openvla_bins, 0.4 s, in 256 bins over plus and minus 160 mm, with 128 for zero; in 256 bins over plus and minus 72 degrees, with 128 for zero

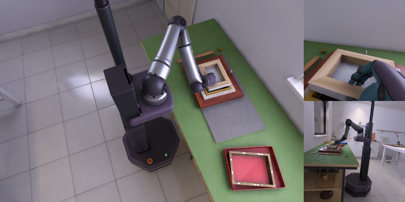R 363 -164 1267, 0 -17 99, 96 -29 -5, 22, tips 15 29 124, 24 66 126, 6 65 126, -10 43 56, -22 42 51. Base. Camera 1989, -4 -44 -90

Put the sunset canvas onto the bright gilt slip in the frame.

124 136 130 129 129 127 19 128 128 128 128 128 128 128 128 128 128 128 128 128 128 128 128 128 128
